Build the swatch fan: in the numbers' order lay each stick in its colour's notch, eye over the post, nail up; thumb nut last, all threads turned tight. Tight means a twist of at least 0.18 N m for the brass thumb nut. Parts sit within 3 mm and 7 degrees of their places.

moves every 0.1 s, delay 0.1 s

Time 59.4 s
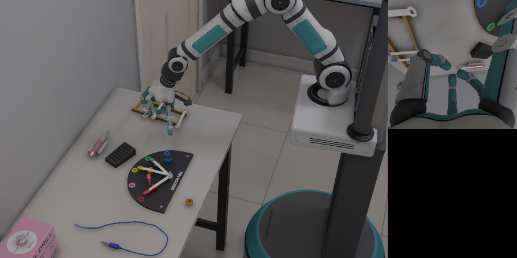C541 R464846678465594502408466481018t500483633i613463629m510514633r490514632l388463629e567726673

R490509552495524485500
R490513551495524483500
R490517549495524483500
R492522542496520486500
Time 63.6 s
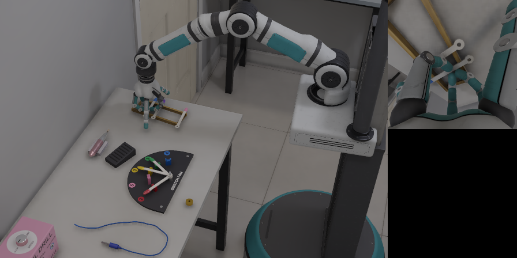C541 R458871709500600500406500533009t500488633i613463629m508511633r492510633l388463629e544757689

Rt500501499m499499499r500499499
Rt500503497i498501502m498497497r501498497l501501502
Ri494502505m498497496r502497496l503501503
Rl506502505
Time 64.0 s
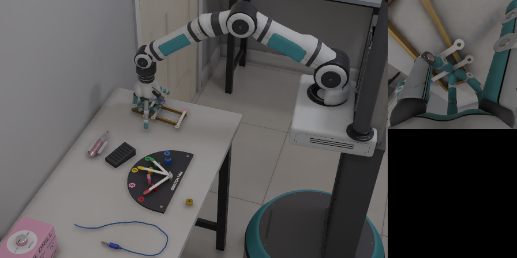C541 R458871709500600500406500533009t500488633i612464630m507510633r493510633l387463629e544757689

Ri494502505r501497498l506502505
R501496501i494502505m499497498l506502505
R501490501i494502505l506502505
R502481499i494502504l506502504
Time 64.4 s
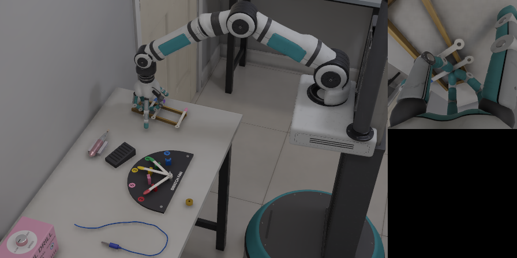C541 R458870709500600500406500533008t500488633i604466636m507510633r493510633l395466635e545757689

R503475496500500501500l505502504
R505470487501498504500
R509467473502496509500i498501501r502499499l503501502
R513467462503494514500l501500500
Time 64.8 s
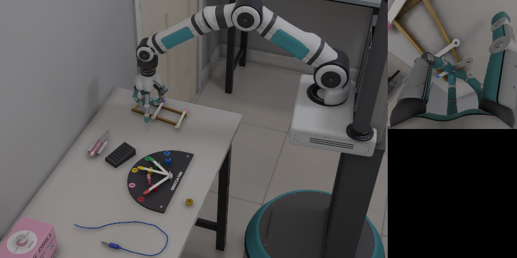C541 R459858703493600502405493530007t500489633i599468640m507510633r493508631l400468640e551745685

R515473456502493517500
R515479453501493517500m498496497l501500500
R516483451501492516500
R516486448500492514500
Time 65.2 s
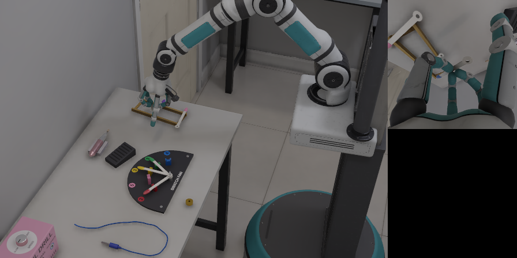C541 R464849686472596503407472522007t500489633i598469640m508510633r494508631l402468640e562731677

R517489447499491510500
R516492446499491504500
R515494446499491498500
R515498446500491492500
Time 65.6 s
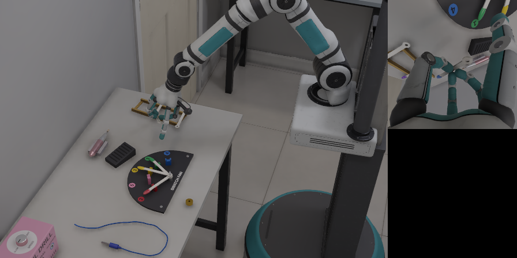C541 R470845662461592499408461510007t500489633i598469640m508510633r494508631l403468640e573722669

R514500446500491487500
R513504448501492483500
R512508452503493482500
R511514457503493483500
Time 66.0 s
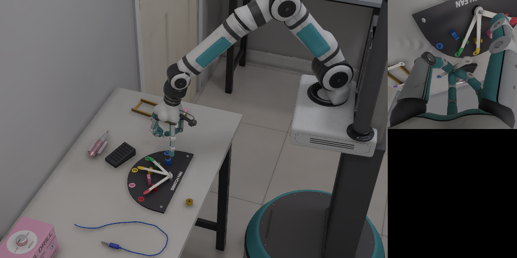C541 R476846640480598496402480498007t500489633i598469640m508510633r494508631l403468640e571724661

R510521461503494485500
R509524471502495489500
R506522484501497494500
R503515495
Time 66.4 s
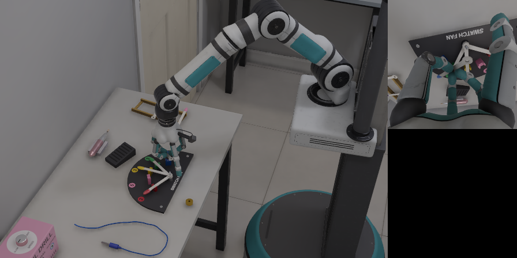C541 R480855625500600500401500489007t500489633i598469640m508510633r494508631l403468640e561734652

hold
Rm497497497
hold
hold
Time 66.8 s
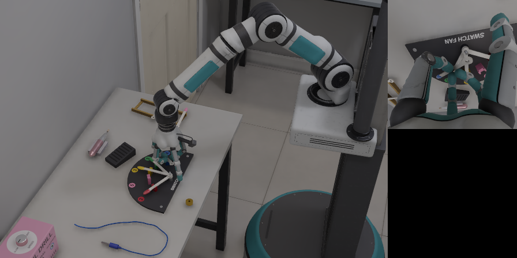C541 R480858624500600500401500489007t500489633i598469640m507510633r494508631l403468640e559737650

hold
hold
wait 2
R502506500507508504500
R504512500513516507500
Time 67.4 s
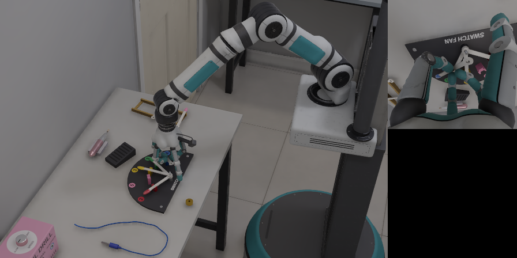C541 R480858624500600500401500489007t500489632i598469640m507510633r494508631l403468640e559737650

R504512498514517508500
R502507499511514506500
R501505500507508504500
R501504502
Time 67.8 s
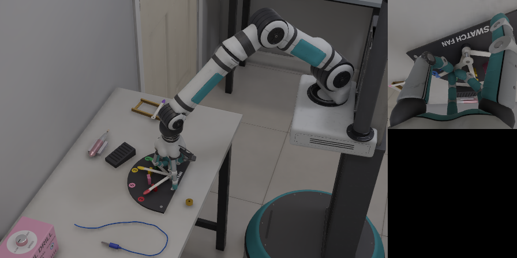C541 R481863624493598520401490511007t500489632i598469640m507510633r494508631l403468640e559739644

R502503501500501500500
R502503501
hold
hold
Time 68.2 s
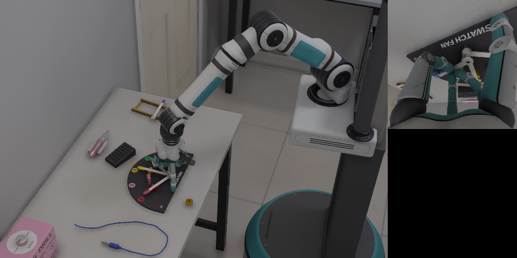C541 R481865624493598521401490513007t500489632i598469640m507510633r494508631l403468640e559740643

hold
Rt500502499m497496496
hold
hold
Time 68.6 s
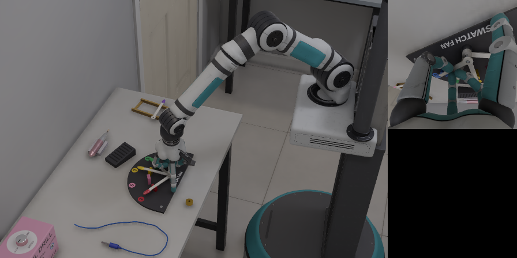C541 R481865624493598521401490513007t500489633i598469640m507510633r494508631l403468640e559740643

R501502500498500500500
R501505500496500499500
R501503501493499497500
R500499501491499497500
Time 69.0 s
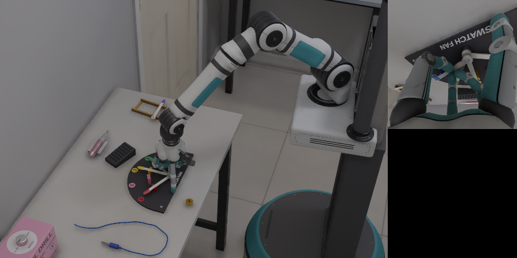C541 R481866624493598518401491513007t500489633i598469640m507510633r494508631l403468640e558741644

R500498501494500498500
R501498501
hold
hold
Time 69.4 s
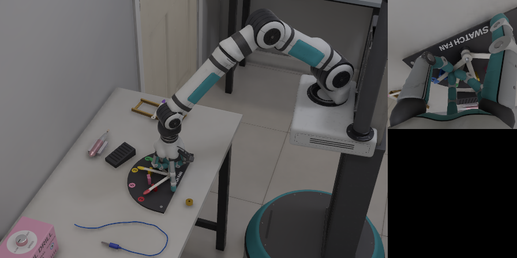C541 R481866624496599510401495513007t500489633i598469640m507510633r494508631l403468640e558740646

hold
hold
R502499501
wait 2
Rm499497498
R501499501t500501500m500499500r501500500
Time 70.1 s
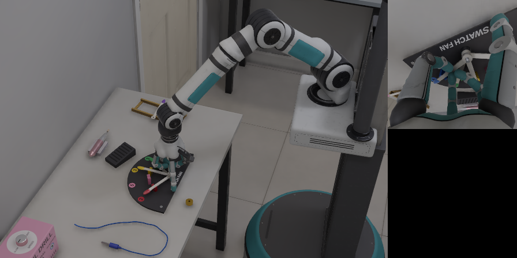C541 R481866624496599510401495513007t500489633i598469640m507510633r494508631l403468640e558740646

Rt500499500m500501500r500501500
Rm500501500r499501500
R501499501t500498500
R501498501t500495500i507497495m502503500r497504501l493498495
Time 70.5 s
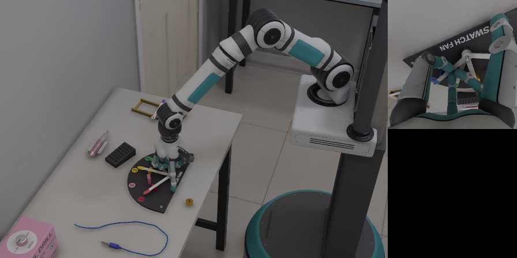C541 R481867624496599510401495513008t500488633i598469640m507511633r493508632l403468640e558740646

R501492501i510496493r497505501l490497493
R501484501i512496492l490497493
R502476504499500501500m501501500l493498495
R503470510498501503500i505498495l494498495
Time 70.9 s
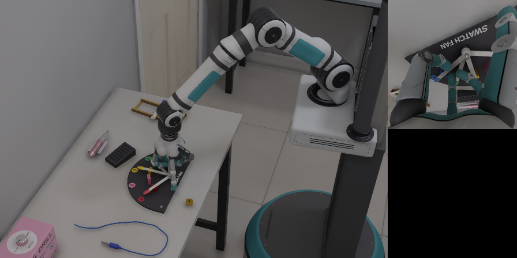C541 R481862624496599510401495513017t500483633i608465633m509514633r490513632l393465634e560737648

R505468522496502509500i503499497l495498496
R506469533495502514500
R507475540495502517500
R508482543495502518500
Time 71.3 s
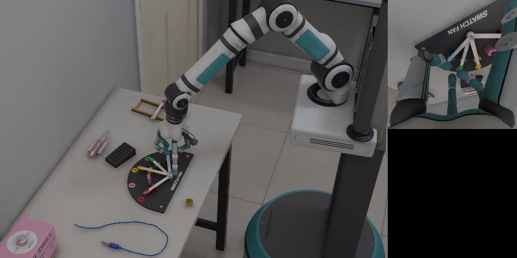C541 R482851633485599505403484516018t500483633i612464630m509514633r490513633l387463629e569727654

R509489548496503517500
R509492553497503515500
R508496555499504507500
R507500557501504499500
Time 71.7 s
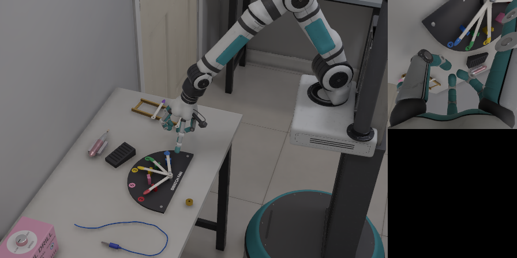C541 R485846652461592500410462521018t500483633i612464629m509514633r490514633l387463629e582717664

R506505554502503490500
R505508551501503484500
R504511545500503481500
R504516541499503481500
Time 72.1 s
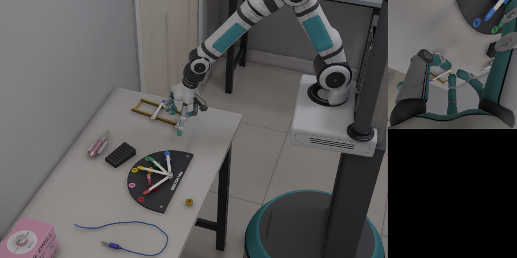C541 R487848675471596503407472525018t500483633i612464629m509514633r490514633l387463629e580718672

R504523536498503483500
R504529531498502485500
R503527520499501491500
R501520509500501496500
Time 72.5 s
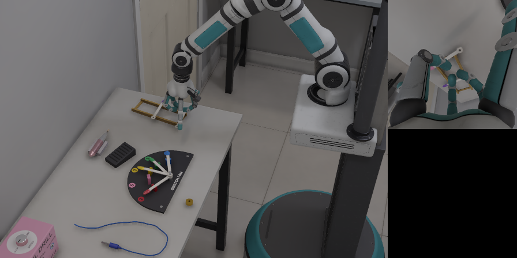C541 R489857691497600500404497529018t500483633i612464629m509514633r490514633l387463629e567727679

R501509502
hold
R501499501500500501500
hold
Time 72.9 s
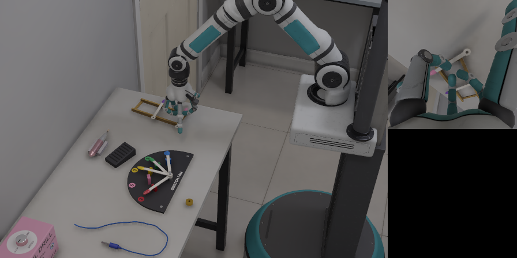C541 R490863693500600500404500530018t500483633i612464629m509514633r490514633l387463629e563731681

hold
R501499500
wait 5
R501508500
R501517500
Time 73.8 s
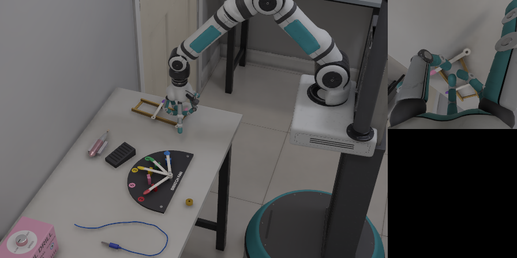C541 R490863693500600500404500530018t500483633i612464629m509514633r490514633l387463629e563731681

R500519500
R500515500
R501508500
hold
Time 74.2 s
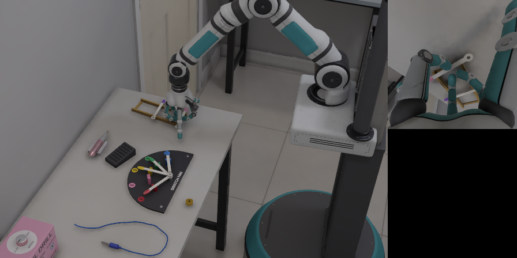C541 R489870693500600500404500530018t500483633i612464629m509514633r490514633l387463629e559734681

hold
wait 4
Rt500504500m498496500r502497500
Rt500506500m497495500r503496500
Rr503496500
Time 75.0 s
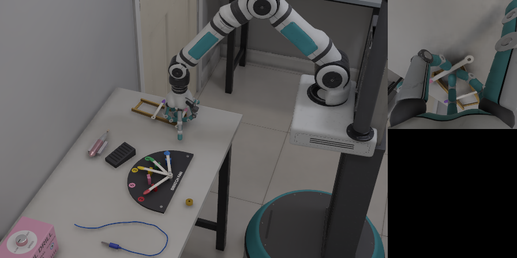C541 R489871692500600500404500530016t500484633i612464629m509513633r490513633l387463629e559734681

Rt500506500m497495500r503496500
Rt500501499m499499499r502498500
Rt500503497i499500501m498497497r501498498l501501501
Rt500504496i496501504r501498497l504501503
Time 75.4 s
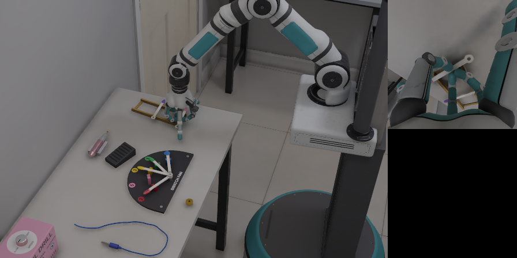C541 R489871692500600500404500530008t500488635i612464629m507510634r493510634l387463629e559734681

Ri494502505l505502505
R501498501i494502505l506502505
R501493501i494502505l506502505
R501486500i494502505l505502504
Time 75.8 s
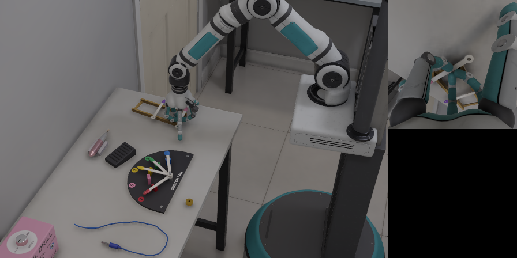C541 R489871693500600500404500530008t500488634i607465634m507510634r493510633l392465634e559734681

R501479498499498501500i494502504l505502504
R500474494500495502500i497501502
R498469483501487506500
R496467471502478511500i498501501
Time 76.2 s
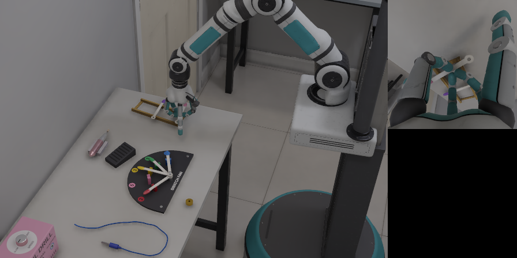C541 R489863691498600500404498526008t500488634i600467639m507510634r493510633l398467638e563730680

R496470463504473514500
R495477461505471516500
R494482460505470516500
R494485460505470515500
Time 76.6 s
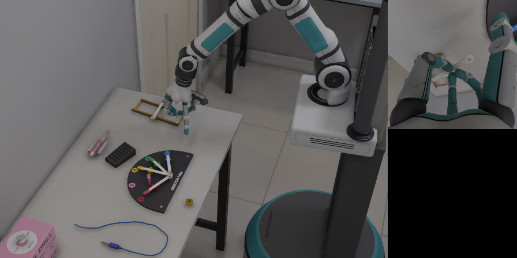C541 R486850675476597501404477484008t500488634i598468640m507510634r493510633l399467639e577720671

R494488458506469512500
R493490456507468510500
R492492455508468506500
R492493455509468503500
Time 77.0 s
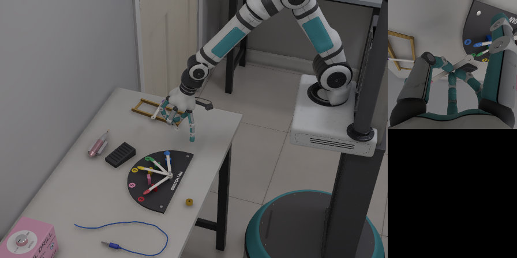C541 R482846659462592497423466446008t500488634i598468640m507510634r493510633l399467639e580718667

R491495455510468498500i499500500m499496497r500497498
R491498456510468494500
R491500457509469491500
R491503458509469488500
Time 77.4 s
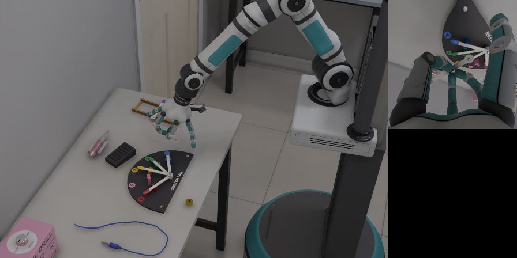C541 R478844637469595493462480410008t500488634i597468640m507510633r492510633l399467639e574723659

R491506460509470486500
R492510461509471486500
R493517463507472487500
R494523467505476489500
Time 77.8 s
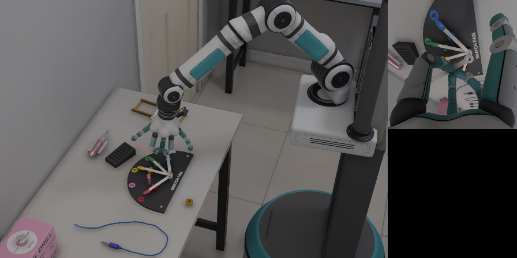C541 R474847621488599496497496400008t500488634i597468640m507510633r492510632l399467639e564732652

R496523480503484494500
R499518491501493498500t500505496m500496498r500498499
R501509498499498500500
hold
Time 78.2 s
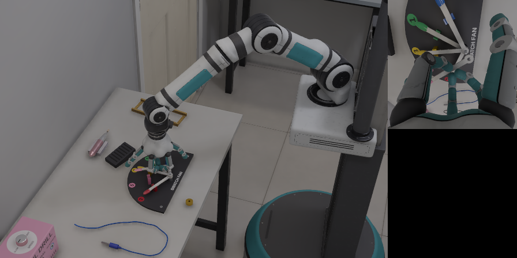C541 R473857612500600500522500402008t500488634i597468640m507510633r492510632l399467639e555744644

hold
R501499501
hold
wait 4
R500504501504500501500
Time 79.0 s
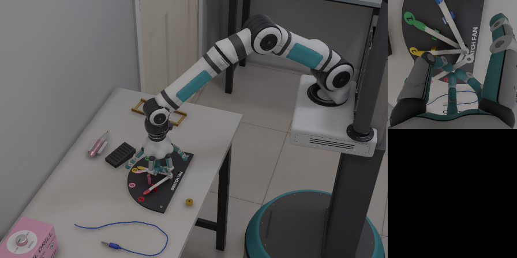C541 R473858612500600499522499402008t500488634i597468640m507510633r492510633l399467639e555744645

R500509500508501501500
R501509499509501501500
R500506500507500502500r499498500
R501504501504500501500
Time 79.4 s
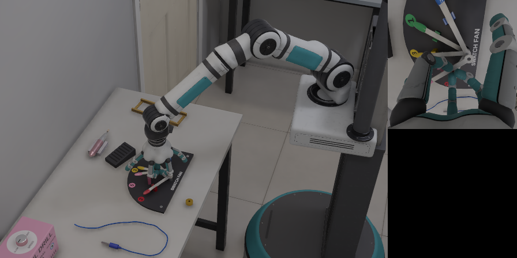C541 R472861611499600508521508403008t500488634i597468640m507510633r492510633l399467639e554747642

R501503501
R501503501
R501503501
hold
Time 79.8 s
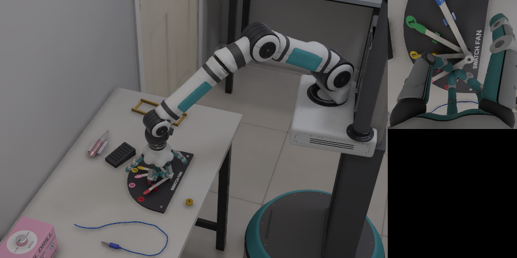C541 R472863612498599512521512403009t500488634i597468640m507510634r492510633l399467639e554749640

hold
hold
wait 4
R502500500
R502501500
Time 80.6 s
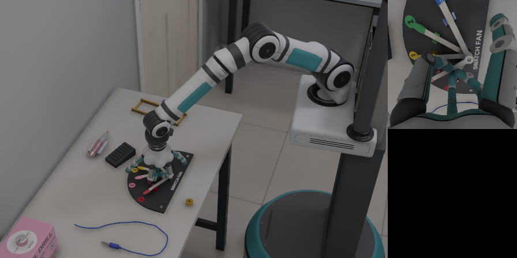C541 R472864612498599512521512403009t500488634i597468640m507510633r492510634l399467639e553749640

R501501501t500505496r501498498
hold
hold
hold
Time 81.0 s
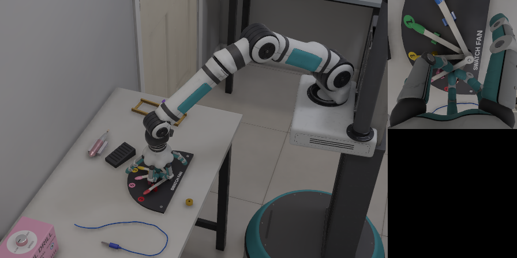C541 R472864612498599512521512403009t500488633i597468640m507510634r492510633l399467639e553749640

hold
R501502501
R501505501499499500500
R501504501
R501501501499500500500
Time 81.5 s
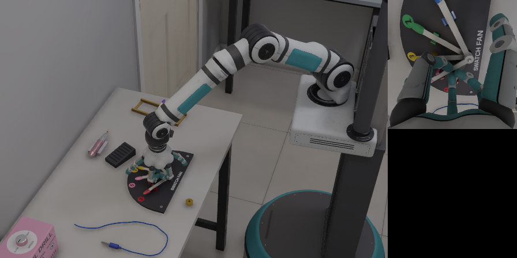C541 R472866612498599511522511403009t500489633i597468640m507510634r492511633l399467639e553750640

hold
hold
Rt500502498m500498499r500499499
Rt500499500m500499500r500499500
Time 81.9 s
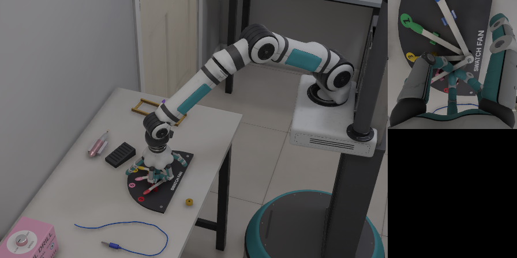C541 R472866612498599510522510403009t500489633i597468640m507511634r492511633l399467639e553750640

Rm500501500r500501500
Rt500499500m501501500r499501500
Rt500498500m501502500
R501498500t500495500i507498496m503503500r498503500l495498496
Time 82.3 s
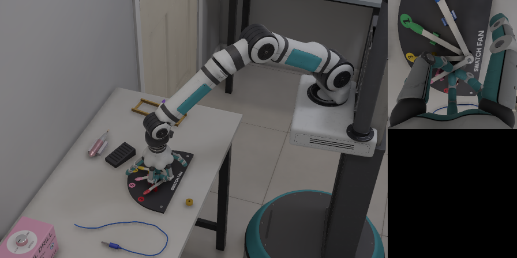C541 R472866612499599510522510403011t500488633i597468640m508511634r491511633l399467639e553750640

R502493500i509497494m502503499l492497493
R502487500i509497493m502502499l491497493
R501482501i508497494l493498494
R501480501l495498496
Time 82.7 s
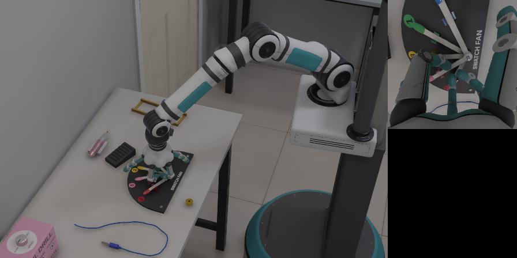C541 R472863612498599510522510403018t500483633i606466634m510514633r490514633l391465633e554748641

R501481501i504499497
R501485500i503499498
R501492501
R501496501
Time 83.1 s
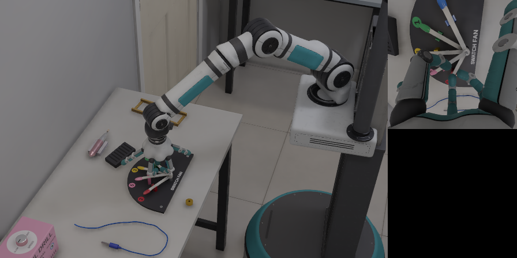C541 R472856612498599510521510403019t500483633i612463630m510514633r490514633l388463629e556745642

hold
Ri502500498
hold
Rt500491506i498501501m505507506r495507506l503501503
Rt500472515i490503508m518525516r482525516l512504509
Rt500446516i481506512m530541516r470541516l521507514
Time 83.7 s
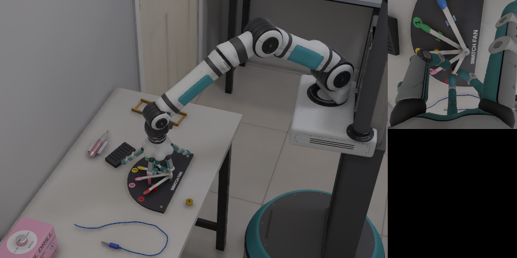C541 R472856612499599510522510403039t500472641i606466635m516522640r484522641l391464633e556745642

Rt500444508i480506511m536549507r465549507l523508514
Rt500460499m527536499r474537498
Rt500478495
Rt500490497m505507497
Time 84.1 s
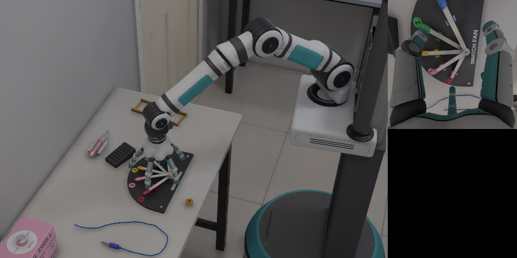C541 R472856612499599510522510403157t500415648i587472646m552570648r449570648l413472646e556745642

hold
hold
R501497500t500505500i498501500m499499500r500499500l502501500
R501495500t500510500i494502500m497496500r503496500l506502500
